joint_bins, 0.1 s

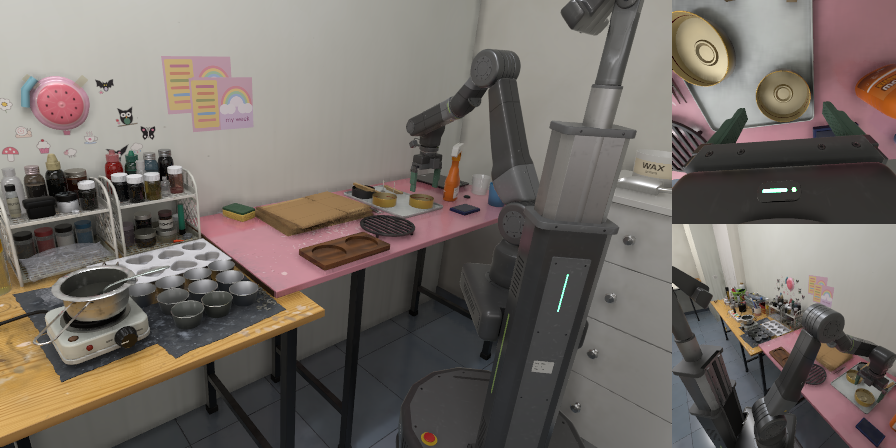R joints -34 35 81 0 64 -7, 516 231 861, 0 0 -100, 66 -75 0, 110. Torso joints 327. Base. Camera -1077 441 1292, 93 7 -36, 9 -99 5

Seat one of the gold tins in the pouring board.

128 131 130 128 123 127 255 128 128 128 128
